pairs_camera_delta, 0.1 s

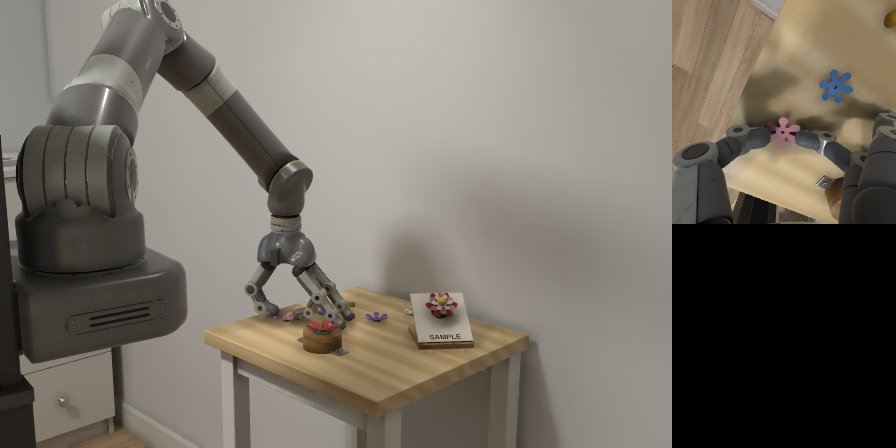R -97 183 1533, 0 98 21, 95 7 -29, 29, tips 0 -29 157, 30 118 163, 0 24 159, -30 118 163. Base. Camera 500, 0 -98 -20

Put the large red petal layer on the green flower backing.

position x=+0 y=-2 z=+0 grip=-3 thumb thumb_x=+0 thumb_y=+1 thumb_z=+0 index index_x=+0 index_y=-3 index_z=+2 middle middle_x=+0 middle_y=-1 middle_z=-1 ring ring_x=+0 ring_y=-4 ring_z=+3 | base forward=+0 left=+0 turn_left=+0.0
